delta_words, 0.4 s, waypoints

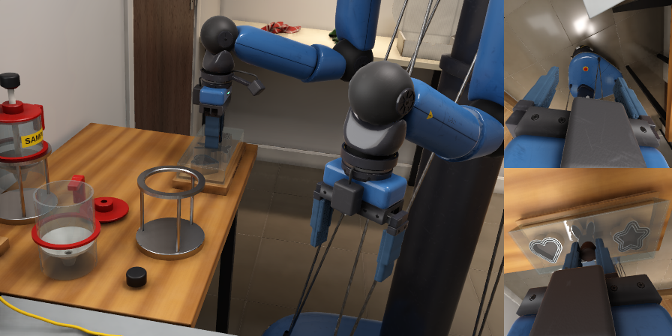R -47 440 1067, 0 100 0, 15 0 99, 27. L 166 398 603, 0 100 0, -73 0 69, 94. Base. Camera 507, 3 42 90, 100 -8 0

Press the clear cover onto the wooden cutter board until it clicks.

R up 7 tipaway 0 close 10 L right 1 B500500500
